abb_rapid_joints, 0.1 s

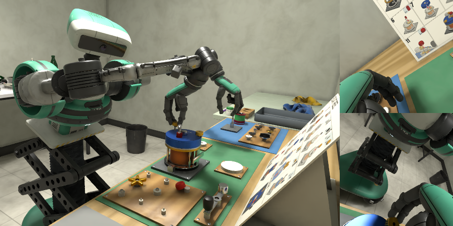R joints 126 10 -89 57 133 -112 -109, 548 -10 130, 5 2 -100, -97 25 -5, 15, tips 14 31 124, 24 61 125, 6 61 125, -11 43 56, -22 42 51. L joints 139 58 -101 103 77 -74 53, 636 235 132, 0 0 -100, -100 -9 0, 29, tips 15 -24 124, 24 -69 125, 6 -69 125, -10 -40 66, -22 -40 59. Torso joints 70. Base. Camera 923 -683 356, -49 83 -25, 85 52 5
T_ROB_R: MoveAbsJ [126.2,10.3,-88.6,56.8,132.8,-112.5,-108.6], vmax, fine, tool0;
T_ROB_R: g_MoveTo 14.8;
T_ROB_R: Set_thumb [14.4,31.4,124.0];
T_ROB_R: Set_index [23.9,61.0,125.0];
T_ROB_R: Set_middle [5.7,61.3,124.8];
T_ROB_R: Set_ring [-10.6,42.9,56.2];
T_ROB_R: Set_little [-21.8,41.7,50.8];
T_ROB_L: MoveAbsJ [139.2,57.6,-100.9,103.4,77.3,-74.4,52.6], vmax, fine, tool0;
T_ROB_L: g_MoveTo 29.2;
T_ROB_L: Set_thumb [14.9,-24.5,124.2];
T_ROB_L: Set_index [23.7,-68.7,125.0];
T_ROB_L: Set_middle [6.5,-68.6,125.0];
T_ROB_L: Set_ring [-10.1,-40.2,66.3];
T_ROB_L: Set_little [-21.9,-39.5,59.2];
Set_torso [69.5];
Set_base [0.0,0.0,0.0];

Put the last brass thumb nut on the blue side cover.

T_ROB_R: MoveAbsJ [126.0,10.4,-88.6,57.1,132.7,-112.2,-108.4], vmax, fine, tool0;
T_ROB_R: g_MoveTo 0.0;
T_ROB_R: Set_thumb [16.1,47.3,119.3];
T_ROB_R: Set_index [22.3,52.9,122.4];
T_ROB_R: Set_middle [5.7,56.1,123.0];
T_ROB_R: Set_ring [-10.8,43.2,56.1];
T_ROB_R: Set_little [-21.4,41.7,50.7];
T_ROB_L: MoveAbsJ [139.2,57.6,-100.9,103.4,77.4,-74.4,52.5], vmax, fine, tool0;
T_ROB_L: g_MoveTo 29.3;
T_ROB_L: Set_thumb [15.1,-23.9,124.9];
T_ROB_L: Set_index [23.7,-68.8,124.9];
T_ROB_L: Set_middle [6.0,-69.1,125.9];
T_ROB_L: Set_ring [-10.2,-40.2,66.4];
T_ROB_L: Set_little [-21.2,-39.5,58.4];
Set_base [0.0,-0.1,0.0];
